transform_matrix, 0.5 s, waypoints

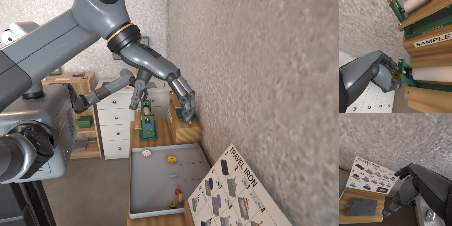R 412 -331 590, 0 0 -100, 91 -42 0, 96, tips 17 -13 122, 29 106 123, 6 107 125, -18 107 121. L 462 689 196, -1 -1 -100, -87 -49 1, 30, tips 17 -23 124, 26 -71 124, 6 -69 125, -13 -40 65. Base. Camera 339 -730 775, 20 87 -44, 97 -22 1
right matrix: 0.423 0.906 -0.003 0.412 0.906 -0.423 0.003 -0.331 0.002 -0.004 -1.000 0.590; gripper: 0.096; thumb: 0.017 -0.013 0.122; index: 0.029 0.106 0.123; middle: 0.006 0.107 0.125; ring: -0.018 0.107 0.121
left matrix: 0.487 -0.873 -0.009 0.462 -0.873 -0.487 -0.008 0.689 0.003 0.012 -1.000 0.196; gripper: 0.030; thumb: 0.017 -0.023 0.124; index: 0.026 -0.071 0.124; middle: 0.006 -0.069 0.125; ring: -0.013 -0.040 0.065
base: 0.000 0.000 0.000

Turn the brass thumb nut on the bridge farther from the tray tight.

right matrix: 0.423 0.906 -0.003 0.412 0.906 -0.423 0.004 -0.331 0.002 -0.004 -1.000 0.590
left matrix: 0.998 0.062 -0.001 0.465 0.062 -0.998 -0.005 0.690 -0.001 0.005 -1.000 0.196; gripper: 0.028; thumb: 0.017 -0.026 0.124; index: 0.025 -0.067 0.125; middle: 0.006 -0.067 0.125; ring: -0.013 -0.041 0.066
base: 0.000 0.000 -0.001
